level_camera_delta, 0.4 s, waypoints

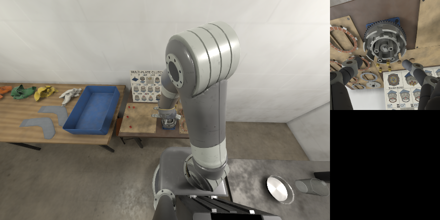R 32 741 424, 9 94 32, -96 0 28, 90, tips 0 -63 176, 30 124 157, 0 50 178, -30 124 157. Camera 875, 0 84 55, 100 0 0

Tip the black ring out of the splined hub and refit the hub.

R499502499518514493491t500503500i500500500m500497500r500499500
